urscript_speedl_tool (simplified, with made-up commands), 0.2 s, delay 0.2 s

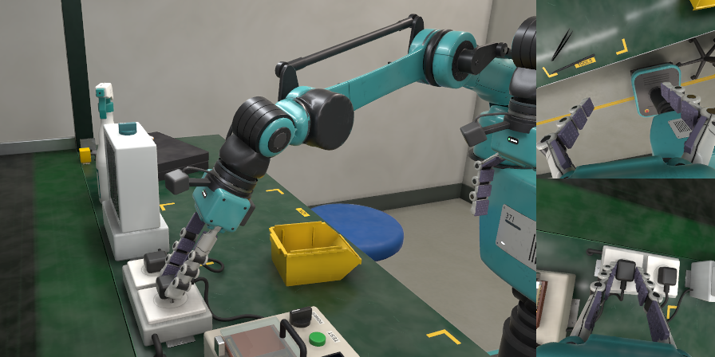R -125 402 663, -48 87 -8, -33 -10 94, 34. L 346 315 656, 0 100 0, -32 0 95, 116. Camera 478, 1 35 94, 100 -3 0

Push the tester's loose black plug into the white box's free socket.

right: speedl(in_tool([-0.011, -0.004, 0.020, 0.00, 0.00, 0.00]), a=5)
right: rq_move(255)
left: speedl(in_tool([0.000, 0.000, 0.000, 0.00, 0.00, 0.00]), a=5)
left: rq_move(0)
